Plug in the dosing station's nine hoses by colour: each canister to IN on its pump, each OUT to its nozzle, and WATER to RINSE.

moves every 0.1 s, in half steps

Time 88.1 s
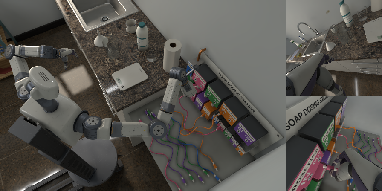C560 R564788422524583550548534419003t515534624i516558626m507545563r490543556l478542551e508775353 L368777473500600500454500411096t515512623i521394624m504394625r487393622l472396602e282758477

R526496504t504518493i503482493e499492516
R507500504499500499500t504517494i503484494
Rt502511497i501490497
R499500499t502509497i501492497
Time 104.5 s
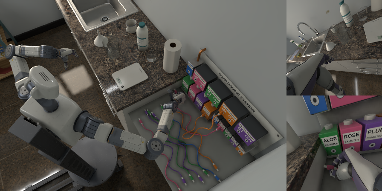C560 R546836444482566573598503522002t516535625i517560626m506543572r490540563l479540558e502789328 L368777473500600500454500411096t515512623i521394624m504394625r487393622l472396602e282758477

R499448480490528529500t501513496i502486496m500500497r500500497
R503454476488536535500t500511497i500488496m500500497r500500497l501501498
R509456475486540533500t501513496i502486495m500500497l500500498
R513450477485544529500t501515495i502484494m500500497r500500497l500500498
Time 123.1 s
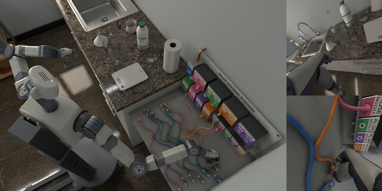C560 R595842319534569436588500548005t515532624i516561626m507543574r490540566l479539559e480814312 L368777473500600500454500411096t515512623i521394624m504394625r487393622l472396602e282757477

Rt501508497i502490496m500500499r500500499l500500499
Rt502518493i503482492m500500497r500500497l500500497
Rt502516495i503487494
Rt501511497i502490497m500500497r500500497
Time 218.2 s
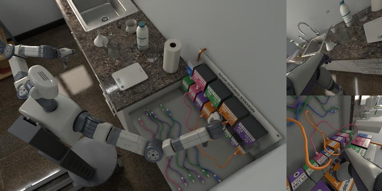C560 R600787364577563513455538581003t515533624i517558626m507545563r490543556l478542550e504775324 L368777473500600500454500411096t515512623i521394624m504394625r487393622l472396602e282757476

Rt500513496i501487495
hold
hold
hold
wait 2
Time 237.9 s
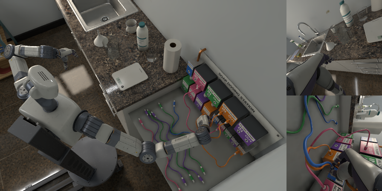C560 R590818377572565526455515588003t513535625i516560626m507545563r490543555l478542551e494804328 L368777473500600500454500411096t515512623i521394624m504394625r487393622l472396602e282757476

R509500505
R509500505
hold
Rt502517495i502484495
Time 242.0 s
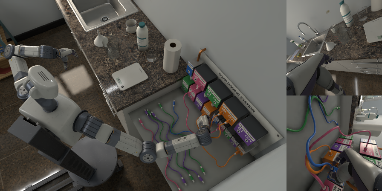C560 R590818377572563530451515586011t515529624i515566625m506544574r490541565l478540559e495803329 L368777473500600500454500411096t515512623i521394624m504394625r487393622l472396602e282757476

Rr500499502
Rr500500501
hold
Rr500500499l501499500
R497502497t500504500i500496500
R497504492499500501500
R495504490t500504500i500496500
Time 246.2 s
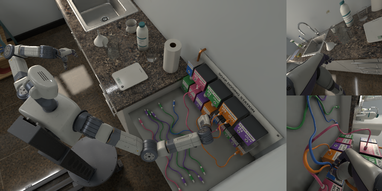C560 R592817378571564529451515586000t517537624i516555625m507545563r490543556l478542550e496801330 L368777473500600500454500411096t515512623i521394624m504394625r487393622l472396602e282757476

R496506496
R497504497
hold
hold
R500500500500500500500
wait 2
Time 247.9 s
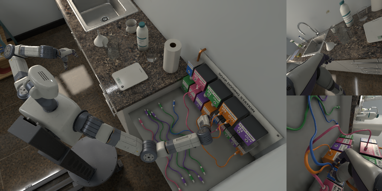C560 R591818378571564529451515586002t515534623i516558625m507544567r490540561l479540555e495802329 L368777473500600500454500411096t515512623i521394624m504394625r487393622l472396602e282757476

Rl500499504
Rt500496500i499506500m500500502
Ri500501500m500500502l500500501
R497498500t500501500m500500502l500500501
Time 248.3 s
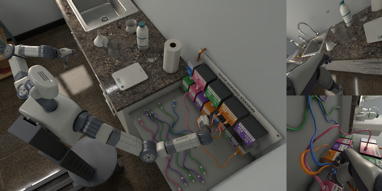C560 R591818378571564529451515586017t515525624i515570625m507544570r490540566l479539559e495802329 L368777473500600500454500411096t515512623i521394624m504394625r487393622l472396602e282757476

R486482495m500500502
R470464489i500499500m500500502
R452446481502502507500m500500502
R441440476505504515500m499500502
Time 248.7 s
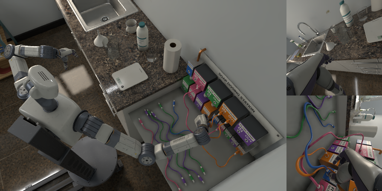C560 R584810375570565529452513587016t515526624i515569625m507544573r490540566l478539560e493804326 L368777473500600500454500411096t515512623i521394624m504394625r487393622l472396602e282757476

R433436473508506524500
R430440470512508532500
R429440474515512537500m500500501
R429440480516514542500
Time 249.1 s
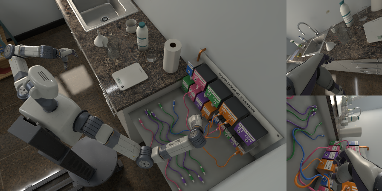C560 R569798370556576531457495590016t515526624i515569625m506543574r490540566l478539560e491805322 L368777473500600500454500411096t515512623i521394624m504394625r487393622l472396602e282757476

R427440486517518544500
R429440490514522547500e496496486
R430444497513524549500e496492478
R434446502514526550500e494488471
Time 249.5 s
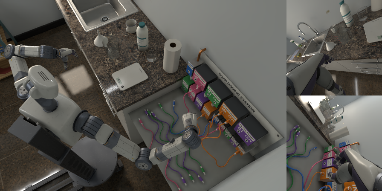C560 R556788368538587533474476594016t515526624i515569625m506543574r490540566l478539560e490805319 L368777473500600500454500411096t515512623i521394624m504394625r487393622l472396602e282757476

R440452508514530550500e494490473
R445456513511532550500
R449462518510534549500
R453468522508534548500
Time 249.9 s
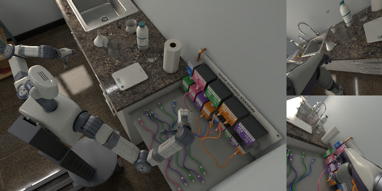C560 R542778372511593535510463593016t515526624i515569625m506543574r490540566l478539560e489804316 L368777473500600500454500411096t515512623i521394624m504394625r487393622l472396602e282757476

R456474525506536548500
R459478528506536548500
R462482530504538547500
R467488534505538545500
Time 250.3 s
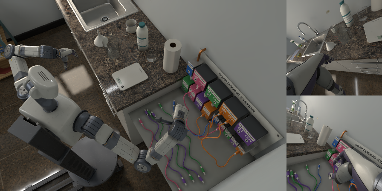C560 R533774378491592539544469584016t515526624i515569625m506543574r490540566l478539560e489805316 L368777473500600500454500411096t515512623i521394624m504394625r487393622l472396602e282757476

R468494536504540544500
R471500538504540544500
R472504540502540542500
R474510541502542542500
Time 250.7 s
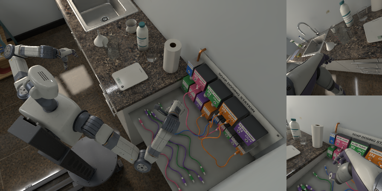C560 R526774386476585546573485567016t515526624i515569625m506543574r490540566l478539560e488805316 L368777473500600500454500411096t515512623i521394624m504394625r487393622l472396602e282757476

R476516545502544542500
R476522548501544541500
R479530551501544538500
R482538553502546537500e497502497
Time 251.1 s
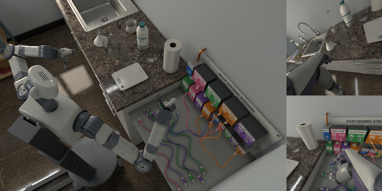C560 R522778395469578554589504544016t515526624i515569625m506543574r490540566l478539560e488806317 L368777473500600500454500411096t515512623i521394624m504394625r487393622l472396602e282757476

R483546558503548535500
R486554560503548532500
R494564561503548527500
R501572559504544520500
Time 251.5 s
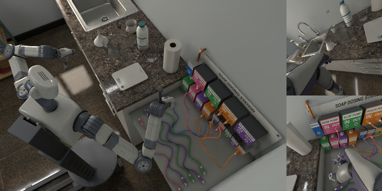C560 R520790409474570567596526510016t515526624i515569625m506543574r490540566l478539560e487807317 L368777473500600500454500411096t515512623i521394624m504394625r487393622l472396602e282757476

R506578556505540512500
R513580552503534505500e486532522
R519580544501528496500e480536522
R526582540499522486500e478536515
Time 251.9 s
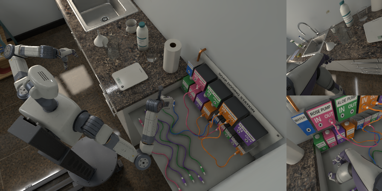C560 R524806420489568573595527489016t515526624i515569625m506543574r490540566l478539560e485813321 L368777473500600500454500411096t515512623i521394624m504394625r487393622l472396602e282757476

R531584531497514479500e476530506
R537584522494508473500e474526499
R540584515491504468500e474524493
R540582509490502467500e474522493
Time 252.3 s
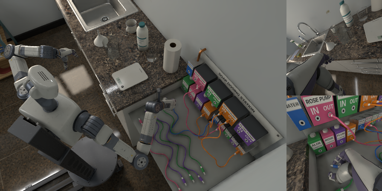C560 R531821424504571570598511483016t515526624i515569625m506543574r490540566l478539560e480819322 L368777473500600500454500411096t515512623i521394624m504394625r487393622l472396602e282757476

R536576502493500478500e477520493
R525564499497500489500e481516494
R514538496
hold
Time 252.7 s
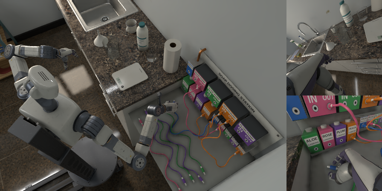C560 R537834424512573568599500483016t515526624i515569625m506543574r490540566l478539560e476822321 L368777473500600500454500411096t515512623i521394624m504394625r487393622l472396602e282757476

hold
hold
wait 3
R511512499501496499500
R518524498503492500500
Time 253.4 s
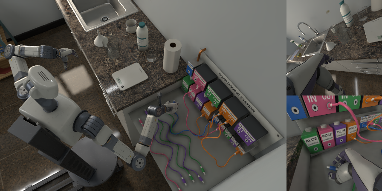C560 R538836424511572568599500484016t515526624i515569625m506543574r490540566l478539560e476822320 L368777473500600500454500411096t515512623i521394624m504394625r487393622l472396602e282757476

R517530496
R504526498
R492516500
R482506502
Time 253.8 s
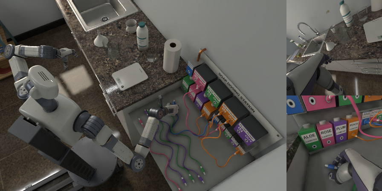C560 R539840423509572569599500486016t515526624i515569625m506543574r490540566l478539560e475823319 L368777473500600500454500411096t515512623i521394624m504394625r487393622l472396602e282757476

R479500503
R479502503
R487504502
R494508500
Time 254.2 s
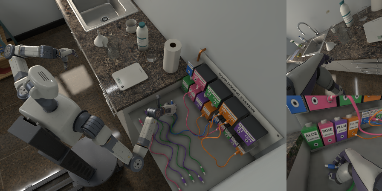C560 R535840424510572569599500486016t515526624i515569625m506543574r490540566l478539560e473824319 L368777473500600500454500411096t515512623i521394624m504394625r487393622l472396602e282757476

R500510500
R500510500
hold
R500504500
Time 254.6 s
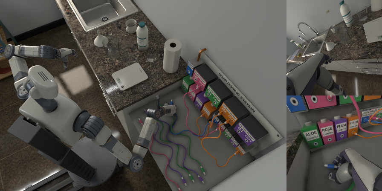C560 R535841424510572569599500486015t516526624i515569625m506543574r490540566l478539560e472825319 L368777473500600500454500411096t515512623i521394624m504394625r487393622l472396602e282757476

hold
Rt499499500i500499500
hold
hold
hold
Rt498499500i500499500
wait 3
R504504501500494500500t499504500i500495500
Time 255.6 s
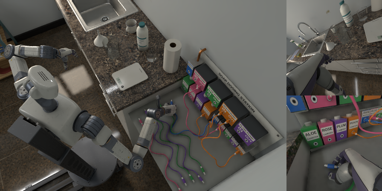C560 R535842424510572569599500486015t516526624i515569625m506543574r490540566l478539560e472825319 L368777473500600500454500411096t515512623i521394624m504394625r487393622l472396602e282757476

R507504501500488500500
R511506499497486500500t499505500i500495500
R511506499497486500500t499505500i500495500
Rt499505500i500495500e515480489
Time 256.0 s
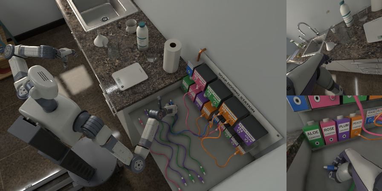C560 R536842424504572569600500495009t517529625i516562625m506544574r490540566l478539560e475821317 L368777473500600500454500411096t515512623i521394624m504394625r487393622l472396602e282757476

Rt498505500i500496500
Rt498506500i500495500
Rt498505499i500496499
Rt499513496i502487496m500500498r500500498l501501498
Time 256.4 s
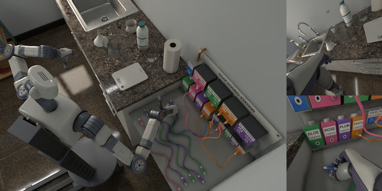C560 R537841424503572569600500496005t517532625i516560626m506544574r490540566l478539560e476819316 L368777473500600500454500411096t515512623i521394624m504394625r487393622l472396602e282757476

R500502500t500521492i503479492m500500497r500500497
R499480499t501523491i504478491l501500497
R493452496502498504500m500500497r500500497l500500497
R475424486505494510500t500519494i503481493m500500497r500500497
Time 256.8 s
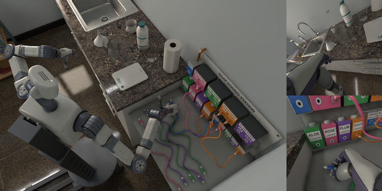C560 R536838423502572569600501496002t517534624i517559626m506544571r490540563l479539556e477818315 L368777473500600500454500411096t515512623i521394624m504394625r487393622l472396602e282757476

R453412474507488517500t499512497i501487496m500500497l500500498
R442406469507486525500i501488496m500500497r500500497l501501498e514450454
R439400472509488529500t500514495i502486495m500500497l501501498e515454465
R445396480508496536500t501517494i503484494m500500497r500501497l500501498e522460487
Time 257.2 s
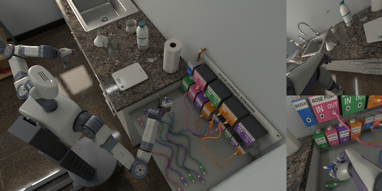C560 R525819418486567573599516504003t516533625i516559626m506544568r491540559l479540554e480809307 L368777473500600500454500411096t515512623i521394624m504394625r487393622l472396602e282757476

R453396493507502541500t501519493i503482493m500500497l500500498e533464508
R469404510504512544500t502520493i504480492m500500497r499501498l500501498e553450528
R486420525500520545500t502522492i504478491m500500497e567430539
R502442537494526540500m500501498r499501499l500501499e570410541
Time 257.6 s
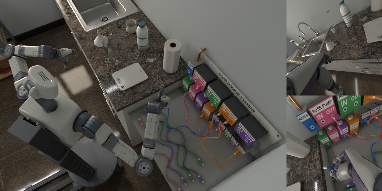C560 R517800419473559576590544498002t516534625i518559626m506544564r490541557l479541551e489799311 L368777473500600500454500411096t515512623i521394624m504394625r487393622l472396602e282757476

R512460540490528532500e564394536
R518474537490526523500t503522492r500501499
R517486532492520517500e535410524
R518492524492520515500t505519493i499480492r500501499e526438528
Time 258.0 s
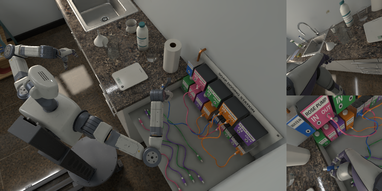C560 R520794427476558577578559480002t514534624i520559626m506545563r490542556l478542551e500779317 L368777473500600500454500411096t515512623i521394624m504394625r487393622l472396602e282757476

R520496523492520512500t506517494i499482493e518488543
R521498524492520509500t506512496i499487495m500500499
R520498531491520508500t504511497i502489496
R525500535491524508500t502511497e512536583
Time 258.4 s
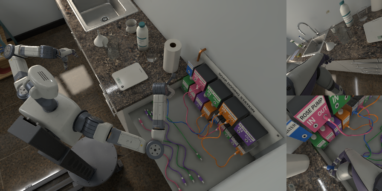C560 R525793432483561577570563466003t518534625i516559626m506545562r490543556l478542551e503781328 L368777473500600500454500411096t515512623i521394624m504394625r487393622l472396602e282757476

R537498546486534506500t501512496i502488496e512528604
R548498554483542504500t500511497i501489497
R554492556481548497500i502488496
R558488552482548490500t501513496i503485495
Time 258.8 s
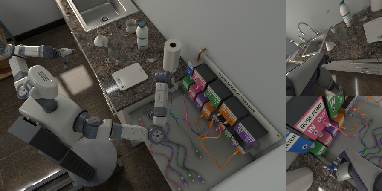C560 R535793441501569572556560442003t517534625i515560626m506545562r490543556l478542551e505785351 L368777473500600500454500411096t515512623i521394624m504394625r487393622l472396602e282757476

R559478539485546478500t502515495i503483494
R557472529487540472500t502518494i503481493
R555474525492528476500t502519493i503479492
R555484525495516485500t502521492i503478491
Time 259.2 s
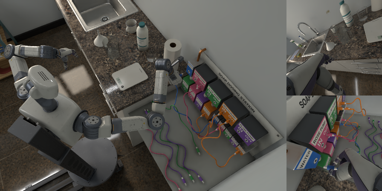C560 R548788448530573561545546423003t517534625i516559626m506545562r490543556l478542551e504781368 L368777473500600500454500411096t515512623i521394624m504394625r487393622l472396602e282757476

R539494519
hold
Rt502518494i503481493
Rt501512496i502486495
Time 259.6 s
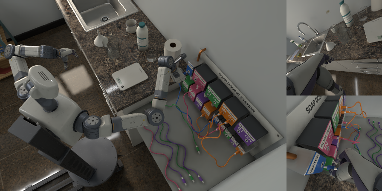C560 R553787450534573560544543422002t517535624i515559626m506545562r490543556l478542551e504780372 L368777473500600500454500411096t515512623i521394624m504394625r487393622l472396602e282757476

Rt501510497i502489496
R501500501
hold
hold
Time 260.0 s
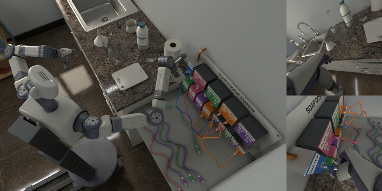C560 R553787450534573560544544422003t516534625i516560626m506545562r490543556l478542551e504780372 L368777473500600500454500411096t515512623i521394624m504394625r487393622l472396602e282757476

hold
hold
hold
hold
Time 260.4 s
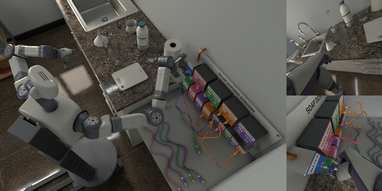C560 R553787450534573560544544422003t516534624i516560626m506545562r490543556l478542551e504780372 L368777473500600500454500411096t515512623i521394624m504394625r487393622l472396602e282757476

hold
R501500499497506503500
R503498500496512504500
R503498503497516506500
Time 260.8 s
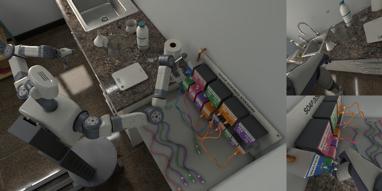C560 R554787450536574557539543419003t516534624i516560626m506545562r490543556l478542551e503779374 L368777473500600500454500411096t515512623i521394624m504394625r487393622l472396602e282757476

R503498503497514506500
R504500504497508503500
R507500504499504501500
R509500505
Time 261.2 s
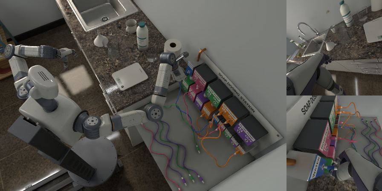C560 R555787451537576554534543416003t516534624i516560626m506545562r490543556l478542551e502778378 L368777473500600500454500411096t515512623i521394624m504394625r487393622l472396602e282757476

R509500505
hold
hold
hold
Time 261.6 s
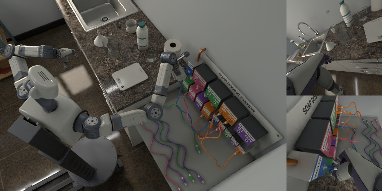C560 R556787451537576554534543416003t516534624i516560626m506545562r490543556l478542551e502777379 L368777473500600500454500411096t515512623i521394624m504394625r487393622l472396602e282757476

R501498501t502512496i502485495m500500501
R503498505t502513496
R503498508i502484495
R503498511t502514496i503483494
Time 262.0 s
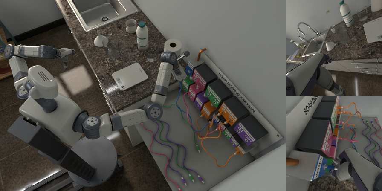C560 R556787452537576554534543416002t516535624i515560626m506545563r490543556l478542551e502777380 L368777473500600500454500411096t515512623i521394624m504394625r487393622l472396602e282757476

R505498512t503516495i504480493
R506500514t503518494i504477491
R508500512t504520492i504474489
Rt505522491i505471487
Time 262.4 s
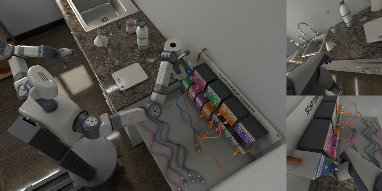C560 R556787453537576554533543416001t515536624i515560626m506545563r490543556l478542551e501776381 L367777472500600500454500411096t515512623i521394624m504394625r487393622l472396602e282757476

R509502511t506525490i506469486
R511502512t505524490
Rt506524490i506470486
hold
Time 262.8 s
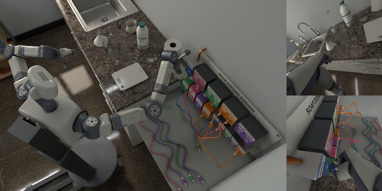C560 R557787453537576553533543416001t515537624i515561626m506545563r490543556l478542551e501775382 L367777472500600500454500411096t515512623i521394624m504394625r487393622l472396602e282757476

hold
hold
hold
R503504500t503512496i503484495
R503504494t500499500i500499500
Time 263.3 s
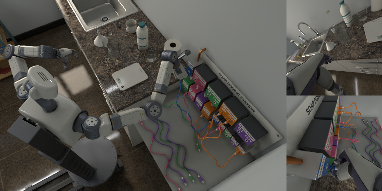C560 R557787453537576554534543416001t515537624i515561626m506545563r490543556l478542551e501776382 L367777472500600500454500411096t515512623i521394624m504394625r487393622l472396602e282757476

R503504494t500498500i500502500
R500502497500498500500t500496500i499504500
R493504496501494499500t500494500i499505499m500500502r500499502l500499501
R485506492503490497500t500494500m500501504r500497503l501497503
